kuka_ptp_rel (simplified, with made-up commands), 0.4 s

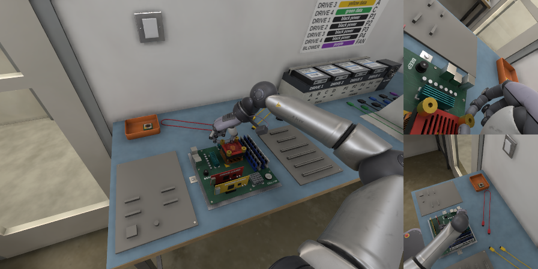R joints 151 82 36 98 122 67 137, 455 -312 58, -1 0 -100, 61 80 -1, 4, tips 15 27 90, 16 49 92, 6 37 53, -8 36 47. Torso joints 652. Base. Head -30 42. Camera 124 -45 475, 64 -37 -67, -50 -87 0

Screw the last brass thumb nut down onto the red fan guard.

PTP_REL {A1 -10.25, A2 -10.14, A3 2.89, A4 -12.13, A5 16.97, A6 10.02, A7 -31.46}
GRIP(11.4)
SET_thumb({thumb_x -1.2, thumb_y -7.6, thumb_z 2.3})
SET_index({index_x -0.2, index_y 8.1, index_z 1.1})
